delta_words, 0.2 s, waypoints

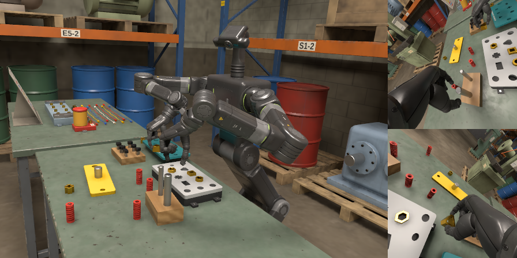R -145 460 1341, -1 100 0, -90 -1 -43, 16, tips 15 24 124, 15 66 125, 7 45 63, -10 42 56, -22 42 51. L -42 374 963, 0 100 0, 86 0 -52, 26, tips 15 -18 125, 15 -75 125, 7 -43 74, -10 -40 66, -22 -39 59. Base. Camera 589, 1 27 96, 100 -5 0

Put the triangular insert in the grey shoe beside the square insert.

R right 59 down 1 near 26 tipaway 1 ccw 2 close 15t501517495i502483495m500500500r500500500l501500500 L right 0 close 1t500500500i500501500m500500500r500500499l500500499 B500500500
